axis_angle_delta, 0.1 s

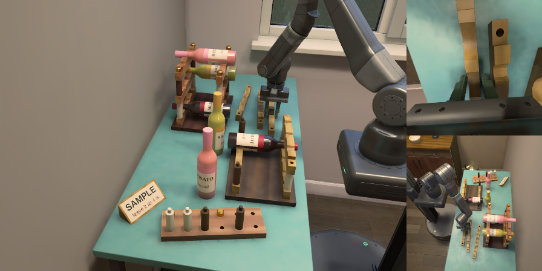R 403 -323 16, 0 0 -100, 100 3 0, 30. Base. Camera 452 985 757, 15 -82 -55, -98 -19 1

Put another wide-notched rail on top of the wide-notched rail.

position: 0.0 0.0 0.0; gripper: 0.0
base: 0.0 0.0 0.0
